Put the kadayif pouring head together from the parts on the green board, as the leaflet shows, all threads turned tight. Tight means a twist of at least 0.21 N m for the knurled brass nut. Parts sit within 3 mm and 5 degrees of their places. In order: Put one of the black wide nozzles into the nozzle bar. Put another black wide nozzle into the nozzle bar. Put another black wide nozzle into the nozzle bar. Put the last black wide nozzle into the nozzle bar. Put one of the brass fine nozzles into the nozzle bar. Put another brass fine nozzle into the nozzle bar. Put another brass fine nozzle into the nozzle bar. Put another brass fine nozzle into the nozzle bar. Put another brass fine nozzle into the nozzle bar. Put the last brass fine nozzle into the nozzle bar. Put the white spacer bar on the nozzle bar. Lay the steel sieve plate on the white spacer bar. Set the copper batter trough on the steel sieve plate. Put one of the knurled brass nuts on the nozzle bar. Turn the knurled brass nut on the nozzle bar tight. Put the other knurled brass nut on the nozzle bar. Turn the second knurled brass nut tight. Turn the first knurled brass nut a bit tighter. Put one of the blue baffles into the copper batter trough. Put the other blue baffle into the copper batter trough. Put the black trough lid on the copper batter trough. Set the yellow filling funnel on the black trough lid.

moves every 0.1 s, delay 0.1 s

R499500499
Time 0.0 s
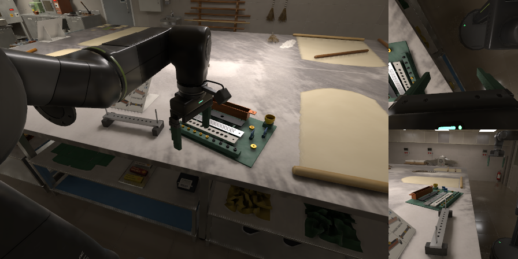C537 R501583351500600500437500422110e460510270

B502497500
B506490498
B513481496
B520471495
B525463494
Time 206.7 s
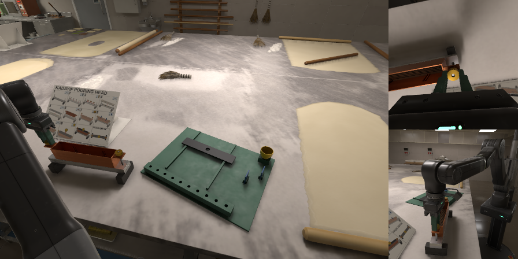C537 R349634402500600500408500539026e399552327

R501499498499553500500
R501499498500553500500
R501499498500553500500
R501499498500553500500
R501499498500553500500
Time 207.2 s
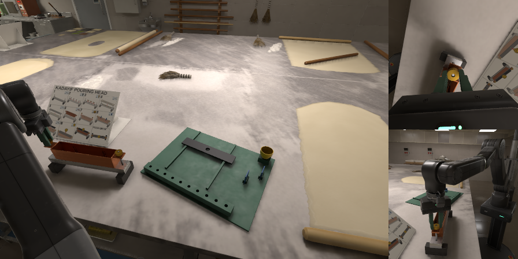C537 R349634402500600500482500598026e399552327

R501499499500549500511
R501499499500531500500
hold
hold
hold
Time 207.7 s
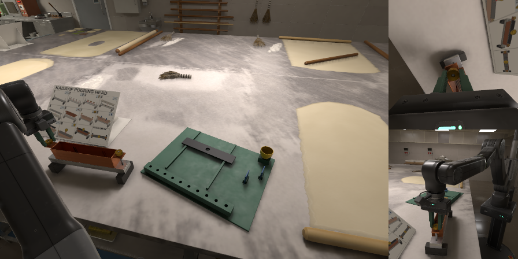C537 R349634402500600500547500588037e399552327

hold
R500500499500496500500
R500499499500478500500
R500499499500459500500
R501499499500450500500
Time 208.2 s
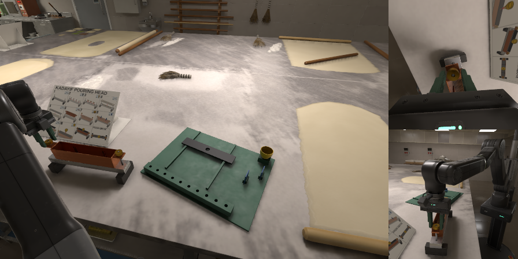C537 R349634402500600500526500596037e399552327

R501499499500448500500
R501499499500448500500
R500499499500448500500
R500499499500447500500
R501499499500447500500
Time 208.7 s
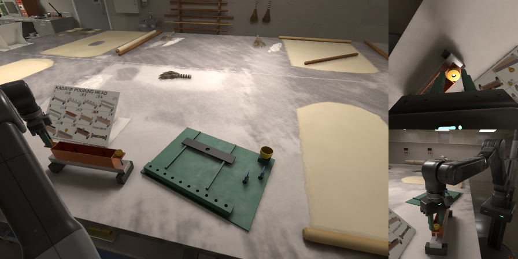C537 R349634402500600500435500576037e399552327

R501499499500448500500
R501499499500448500500
R501499499500448500500
R501499499500448500500
R500499499500448500500
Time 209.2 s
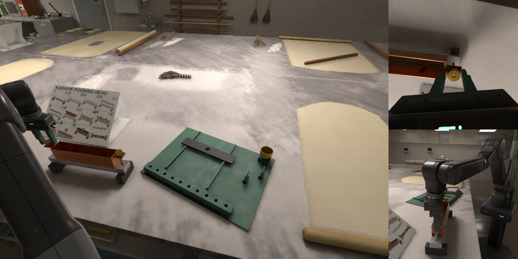C537 R349634402500600500401500488037e399552327

R500500499500447500500
R501500499500447500500
R501499499500448500500
R501499499500448500500
R500499499500448500500
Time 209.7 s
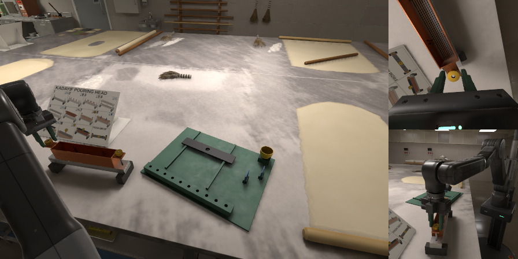C537 R349634402500600500455500411037e399552327

R500499499500448500500
R500499499501448500500
R501499499501447500500
R501499499500447500500
R501499500500448500500
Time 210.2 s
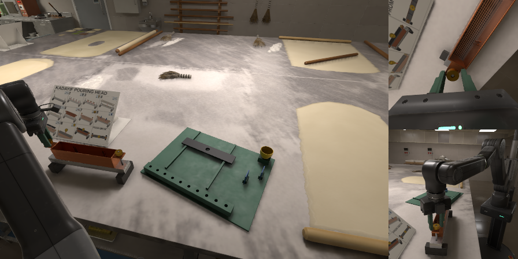C537 R349634402500600500549500413037e399552327

R501499500500448500500
R501499499500448500500
R500499499500448500500
R500499499500448500500
R501499499500451500500
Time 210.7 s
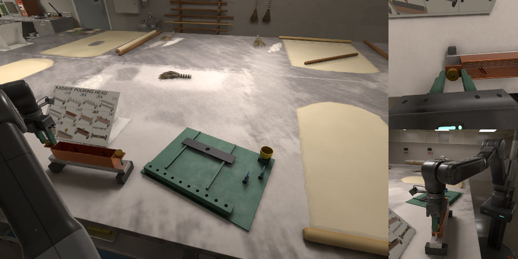C537 R349634402500600500600500492037e399552327

R501500499500469500500
hold
hold
R501499499500500501464
hold
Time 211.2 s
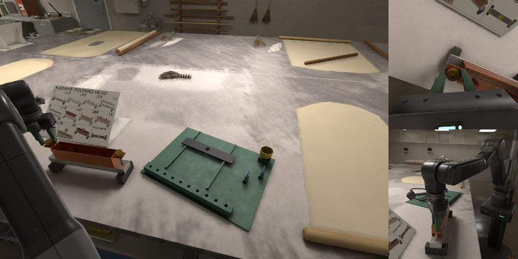C537 R349634402500600500596500529037e399553327

hold
R500499499
hold
hold
hold
hold
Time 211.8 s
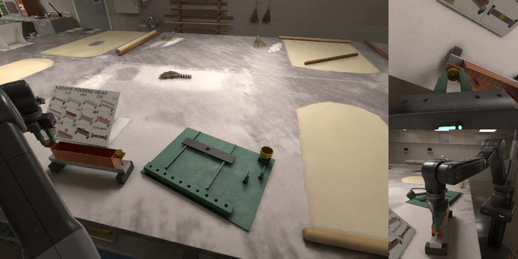C537 R349634402499600500596501529026e399552327

R501499499500522499500
R501499499500544499500
R501499499500552500500
R502499499500552500500
R502499499500552499500
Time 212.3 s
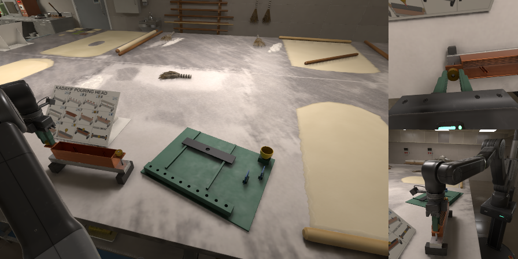C537 R348634402499600500595501469026e399552327

R502499499500552499500
R502499499500552500500
R502499499500553500500
R502499499500553499500
R502499499500552499500
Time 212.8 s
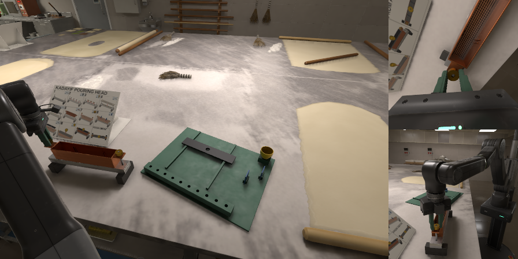C537 R348634402499600500527501404026e399552327

R502499499500552500500
R502499499500552500500
R502499499499553500500
R502499498499553500500
R502499498500552500500
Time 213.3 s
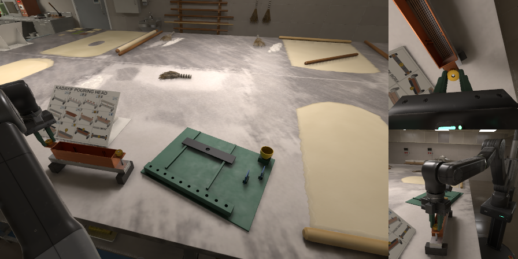C537 R348634402500600500435500424026e399552327

R502499498500552500500
R502499498499552500500
R502499498499552500500
R502499498500553500500
R502499498500553500500
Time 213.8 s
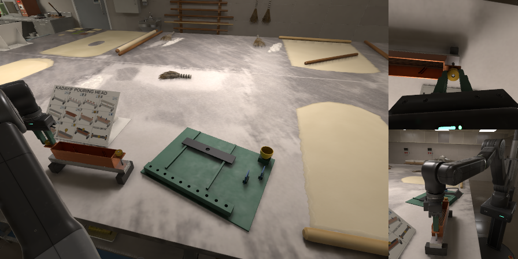C537 R349634402500600500401500511026e399552327

R502499498500552500500
R501499498500552500500
R501499498500553500500
R501499498500553500500
R501499498500552500500
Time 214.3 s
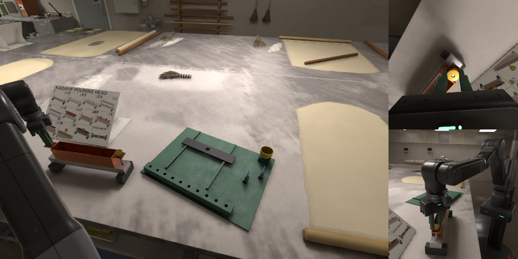C537 R349634402500600500455500589026e399552327

R501499498500552500500
R501499499500552500500
R501499499500549500511
R501499499500531500500
hold
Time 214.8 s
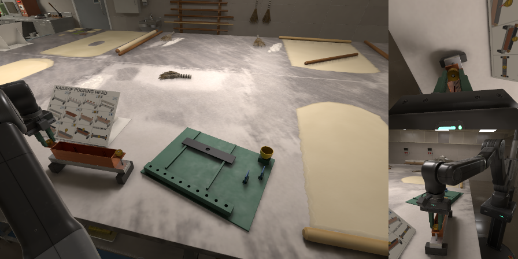C537 R349634402500600500543500590026e399553327

hold
R500499499500496500500
R500499499500478500500
R501499499500459500500
R501500499500450500500
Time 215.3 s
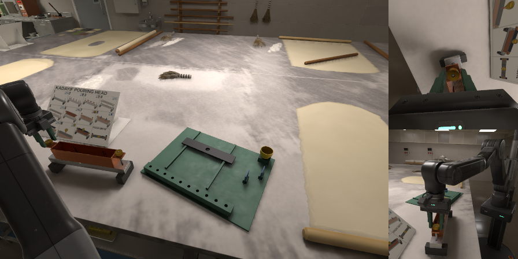C537 R349634402500600500526500597037e399553327

R501499499500448501500
R500499499500447501500
R501499499500447500500
R500499499500448500500
R500499499500448500500
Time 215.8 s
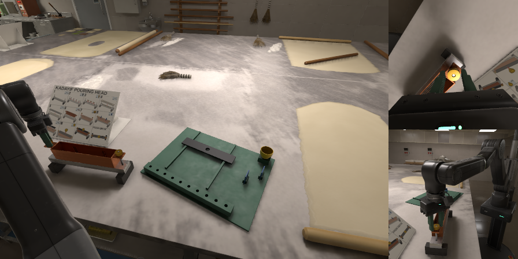C537 R349634402500600500434500576037e399552327

R501499499500448500500
R501499499500448500500
R501499499500448500500
R501499499500447500500
R500499499500447500500
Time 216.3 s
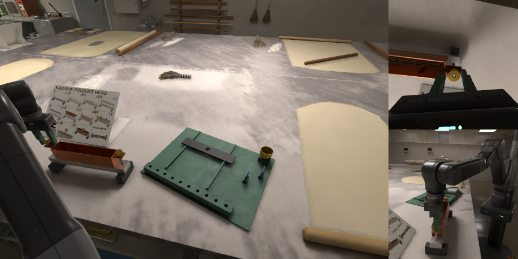C537 R349634402500600500401500488037e399552327

R500499499500448500500
R501500499500448500500
R501500499500448500500
R501499499500448500500
R500499499500448500500
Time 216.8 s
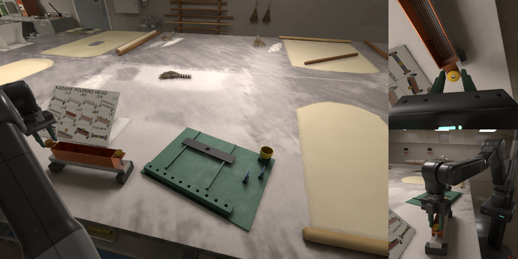C537 R349634402500600500455500411037e399552327

R500499499500447500500
R501499499500447500500
R501499499500448501500
R501499500500448501500
R501499500500448500500
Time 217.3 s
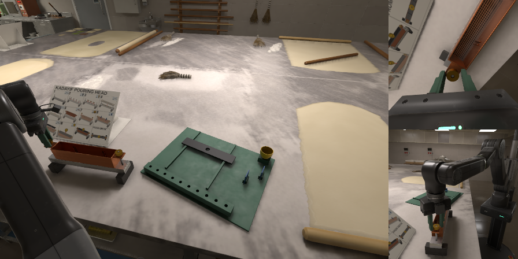C537 R349634402500600500549500413037e399552327

R500499499501448500500
R500499498501448500500
R501499499500447500500
R501499499500447500500
R501499499500452500500
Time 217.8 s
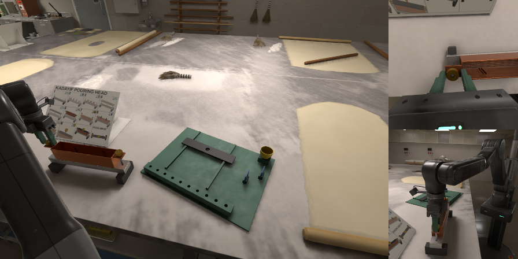C537 R349634402500600500600500493037e399552327

R500499499500470500500
R500499499500489500500
hold
R501499499500500500464
hold
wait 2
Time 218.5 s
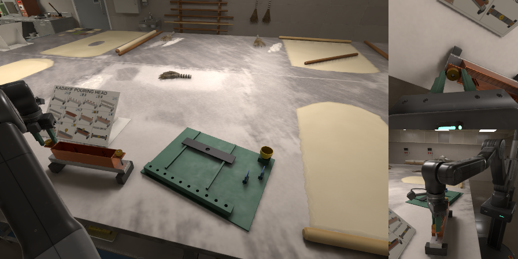C537 R349634402500600500595500530037e399552327

hold
hold
hold
hold
R501499499500522500500
R501499499500544500500
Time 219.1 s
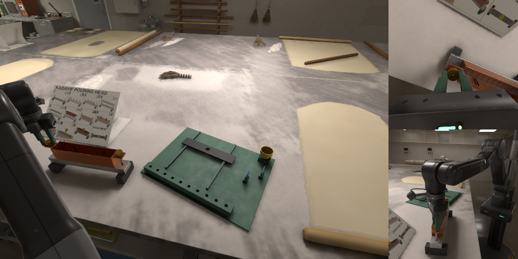C537 R349634402500600500597500526026e399552327

R501499499500552500500
R502499500500552500500
R502499500500552500500
R502499499500552500500
R502499499500553500500
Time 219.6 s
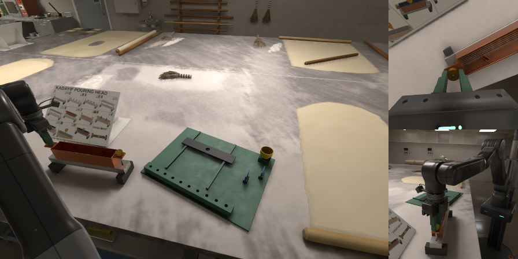C537 R349634402500600500576500436026e399552327

R502499499500553500500
R502499499500552500500
R502499499500552500500
R502499499500553499500
R503499499500553499500
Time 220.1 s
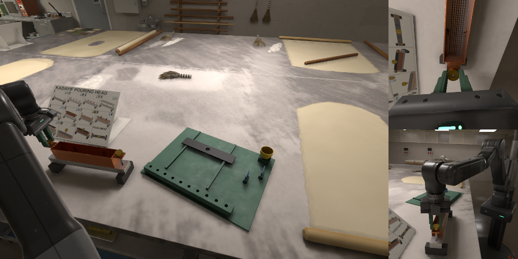C537 R348634402499600500489500401026e399552327

R503499499500552500500
R503499498500552500500
R502499498500552500500
R502499498499552500500
R502499498499553500500
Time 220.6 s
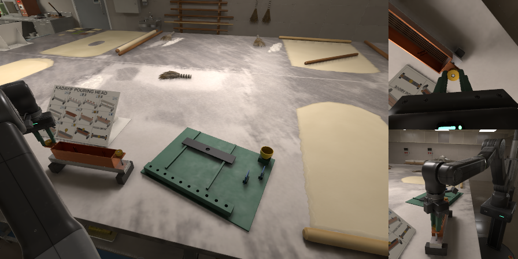C537 R348634402500600501411500454026e399552327

R502499498499553500500
R502499498499552500500
R502499498499552500500
R502499498500553500500
R501499498500553500500
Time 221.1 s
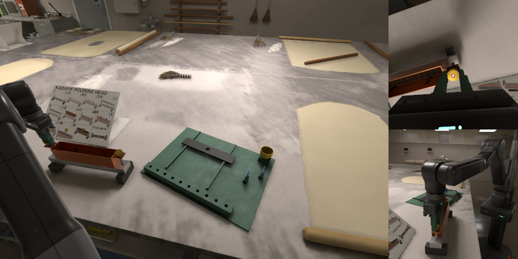C537 R349635402500600500413500549026e399552327

R501499498500552500500
R501499498500552500500
R501499498500552500500
R501499498500552500500
R501499498500552500500
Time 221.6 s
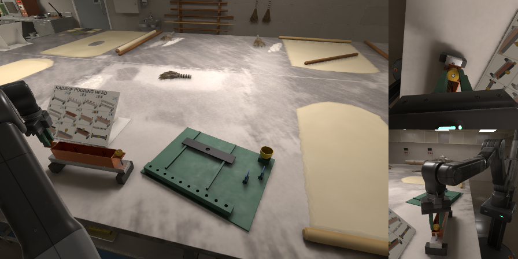C537 R349635402500600500492500600026e399552327

R501499499500549500511
R501499499500531500500
R501499499500511500500
hold
hold
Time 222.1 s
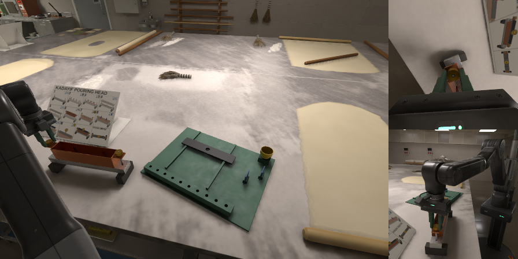C537 R349635402500600500547500588037e399552327

hold
R500500499500497500500
R500500499500478500500
R500499499500459500500
R501499499500450500500
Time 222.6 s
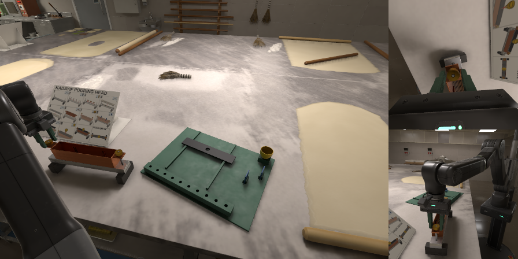C537 R349635402500600500526500597037e399553327

R501499499500448500500
R501499499500447500500
R500499499500447500500
R500499499500448500500
R501499499500448500500
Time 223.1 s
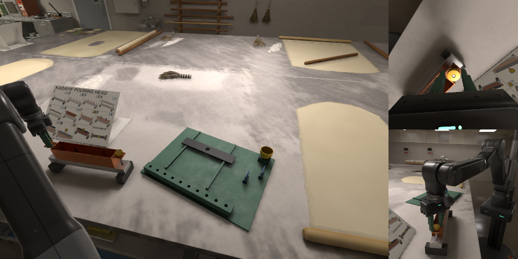C537 R349635402500600500435500576037e399552327

R501499499500448500500
R501499499500448500500
R501499499499447500500
R501499499499447500500
R500499500500448500500
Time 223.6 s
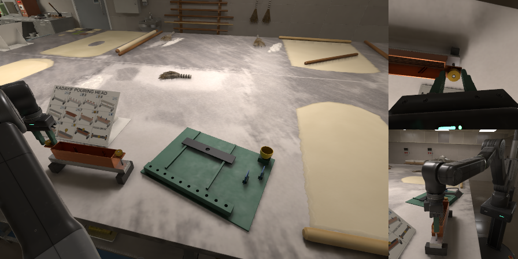C537 R349635402500600500401500487037e399552327

R500499499501448500500
R501499499500448500500
R501499499500448500500
R501500499500448500500
R500499499500447500500
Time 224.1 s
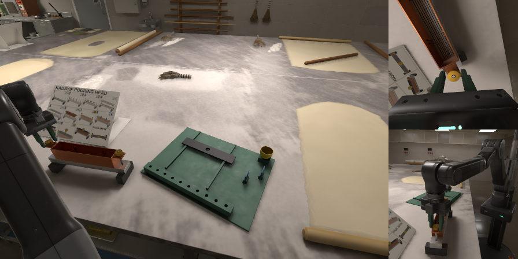C537 R349635402500600500455500411037e399552327

R500499499500447500500
R501499499500448500500
R501499499500448500500
R501499499500448500500
R500499499500448500500
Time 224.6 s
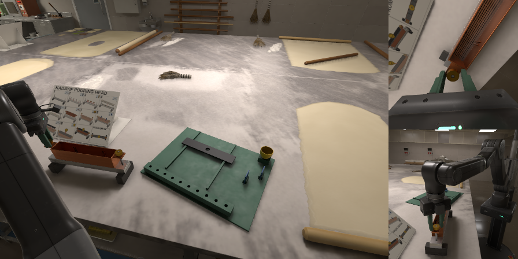C537 R349635402500600500549500413037e399552327

R500499499500451501500
R500499499500469501500
hold
hold
R501499499501500500464
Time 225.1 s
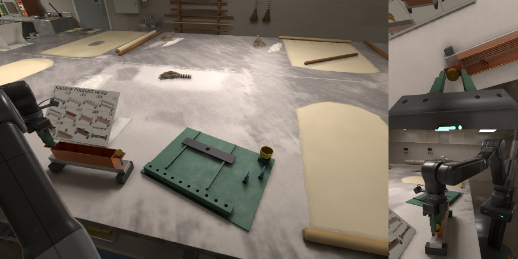C537 R349635402500600499588500453037e399552327

hold
hold
hold
hold
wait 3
R502500499499522500500
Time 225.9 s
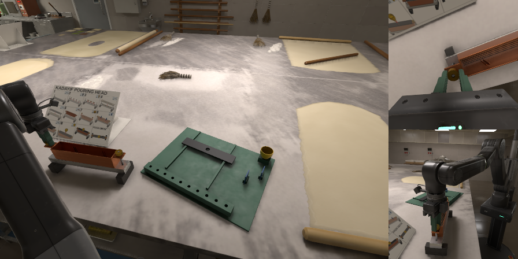C537 R349635402500600500588501453026e399552327

R502500499499544500500
R502500499500553500500
R502500499500554499500
R502500499499554500500
R502500499499554500500
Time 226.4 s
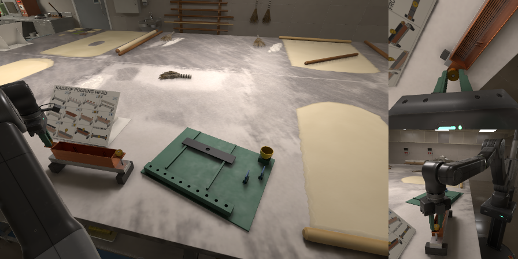C537 R348635402500600500537501407026e399552327

R502500499500554500500
R502500499500554499500
R502500499499554500500
R502500499499554500500
R502500499499554500500
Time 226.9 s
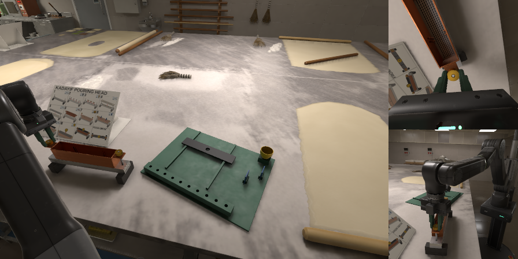C537 R348635402500600501442500419026e399552327

R502500498500554500500
R502500498500553500500
R502500498499553500500
R502500498499554500500
R502500499500554500500
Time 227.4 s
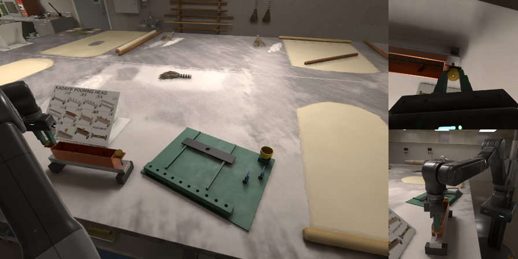C537 R349635402500600500400500504026e399552327

R502500499500554500500
R502500499500551500500
R502500498500532500500
R502500498500513500500
hold
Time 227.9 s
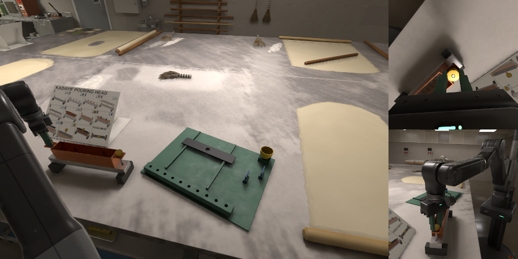C537 R349635402500600500437500578026e399552327

hold
R502500499499522500500
R502500499499539500500
R502500499500530500500
R501500498500512500500
